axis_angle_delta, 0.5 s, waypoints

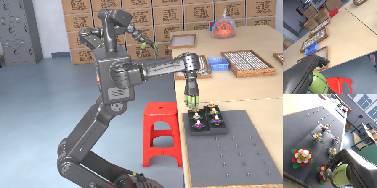R 433 -94 73, 0 0 -100, -31 -95 0, 9, tips 15 35 124, 21 59 125, 4 60 125, -13 55 122, -28 57 109. L 315 457 253, 0 0 -100, -100 0 0, 96, tips 15 12 123, 21 -106 124, 4 -106 125, -13 -107 122, -28 -104 102. Base. Camera -153 -1725 815, 17 92 -35, 97 -21 -9

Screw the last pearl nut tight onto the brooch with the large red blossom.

right position: -0.1 -0.2 -0.1; rotation: 0.00 0.00 -1.00 55.2; gripper: 0.0; thumb: 0.2 0.5 -0.1; index: -0.1 -0.3 -0.1; middle: 0.0 -0.2 -0.1; ring: 0.0 -0.1 0.0; little: 0.1 -0.1 0.0
left position: 0.0 0.0 0.0; rotation: 0.99 -0.02 -0.17 0.1
base: 0.0 0.0 0.0
